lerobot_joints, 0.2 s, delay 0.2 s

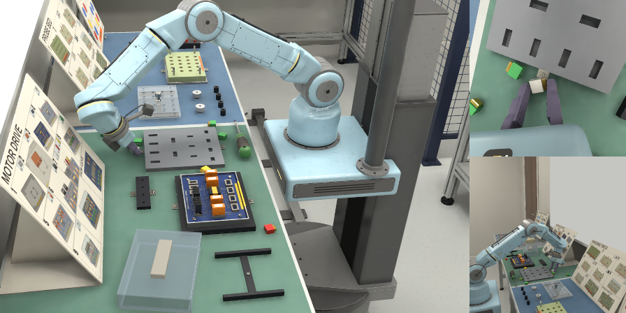R joints -9 53 13 75 -48 103 -37, 573 121 17, -46 -27 -85, -51 86 0, 29. Torso joints 420. Base. Camera 562 1447 852, -16 -82 -54, -99 16 4
{"j1.pos": -8.8, "j2.pos": 53.3, "j3.pos": 13.3, "j4.pos": 75.1, "j5.pos": -48.4, "j6.pos": 102.7, "j7.pos": -36.6, "grip.pos": 40, "t1.pos": 420.1, "forward.pos": 0.0, "left.pos": 0.0, "turn_left.pos": 0.0}

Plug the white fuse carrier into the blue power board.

{"j1.pos": -8.8, "j2.pos": 53.4, "j3.pos": 13.3, "j4.pos": 75.0, "j5.pos": -48.5, "j6.pos": 102.8, "j7.pos": -36.7, "grip.pos": 0, "t1.pos": 420.1, "forward.pos": 0.0, "left.pos": 0.1, "turn_left.pos": 0.0}
